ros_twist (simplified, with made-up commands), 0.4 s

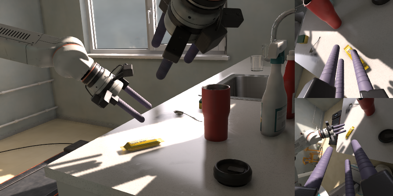R 582 -391 282, 52 61 -60, 71 -70 -9, 58. L 764 -200 99, 48 -53 -70, -86 -41 -28, 37. Camera 117 -643 350, 81 53 -26, 53 -85 -6

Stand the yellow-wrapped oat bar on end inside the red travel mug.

right_twist: {linear: {x: 0.047, y: 0.035, z: -0.018}, angular: {x: 0.04, y: 0.05, z: 0.10}}
right_gripper: {position: 0.038}
left_twist: {linear: {x: -0.008, y: 0.007, z: 0.021}, angular: {x: -0.12, y: -0.06, z: -0.13}}
left_gripper: {position: 0.038}
